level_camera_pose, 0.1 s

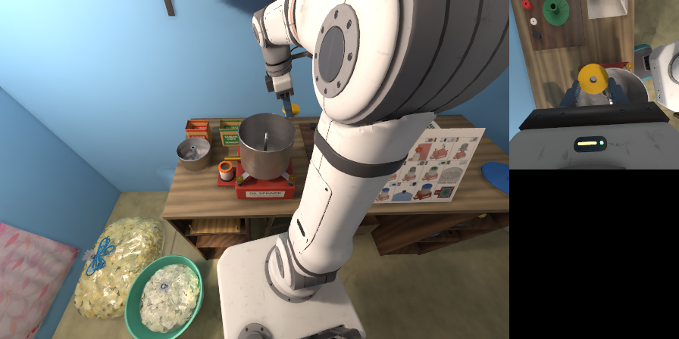R 106 349 513, 31 95 1, 2 1 -100, 52. Base. Camera 689, 0 80 60, 100 0 0
R526587378531595501502501400052 B500500500

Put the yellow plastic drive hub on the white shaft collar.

R516584372530595500501500400042
